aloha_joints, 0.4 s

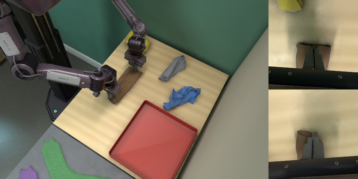R joints 15 12 -38 71 -54 -67 -3, 404 -73 841, 0 0 -100, -100 1 0, 2. L joints 10 16 -26 73 -51 -66 -17, 418 148 834, 0 0 -100, 100 0 0, 2. Torso joints 947. Base. Camera 799 -510 1957, -24 42 -88, 85 53 2
[0.173, 0.277, -0.460, 1.267, -0.898, -1.154, -0.290, 0.02, 0.258, 0.215, -0.664, 1.244, -0.935, -1.165, -0.048, 0.02, 0.947, 0.000, 0.000, 0.000]

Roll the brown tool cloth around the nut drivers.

[0.173, 0.271, -0.443, 1.277, -0.921, -1.171, -0.281, 0.00, 0.254, 0.209, -0.645, 1.257, -0.960, -1.183, -0.037, 0.00, 0.947, 0.000, 0.000, 0.000]
